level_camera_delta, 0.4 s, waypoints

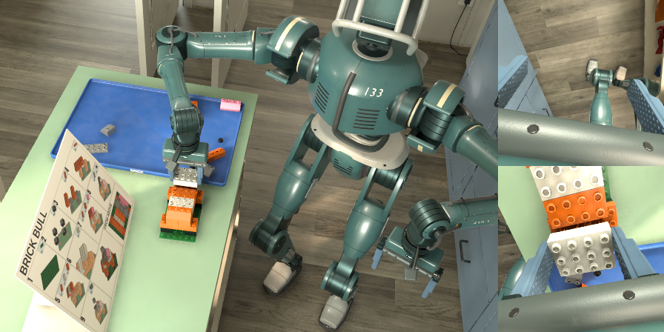R -75 1223 1070, 1 100 1, -99 0 10, 62. L 416 1115 718, 0 100 0, -83 0 56, 110. Base. Camera 1335, 6 74 68, 100 -8 0

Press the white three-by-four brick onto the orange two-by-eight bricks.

R499516501501500499490 L500500500 B500500500
